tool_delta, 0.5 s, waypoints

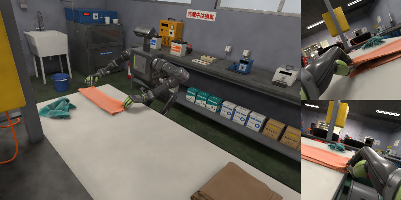R -478 722 1546, -6 63 -78, -51 -69 -52, 0, tips 17 38 122, 22 48 125, 5 43 124, -12 47 122, -28 84 110. L -139 715 1216, -70 67 -23, 50 70 51, 0, tips 16 -38 124, 22 -50 126, 4 -49 126, -13 -47 122, -28 -49 109. Base. Camera 1549, 4 47 88, 100 -8 0

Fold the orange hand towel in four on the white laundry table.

R501496497500501499505t498497502i499510500m499515501r500509499l499479500 L502504497500500500505t499502500i499491500m500491500r500489500l500489500
